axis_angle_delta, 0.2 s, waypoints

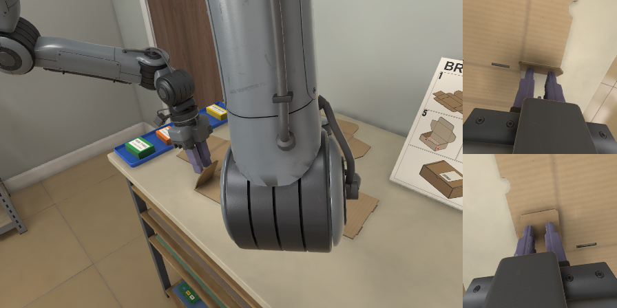R 265 -88 22, 0 25 -97, 100 1 0, 20. L 262 100 55, 0 -24 -97, -100 -1 0, 20. Base. Camera -183 -434 560, 59 57 -57, 65 -76 -8

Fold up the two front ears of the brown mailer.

right position: -0.2 0.3 -0.9; rotation: 0.98 0.11 0.19 0.6; gripper: 2.0
left position: 0.0 -2.4 -2.3; rotation: -0.99 -0.15 -0.04 1.1
base: 0.0 0.0 0.0
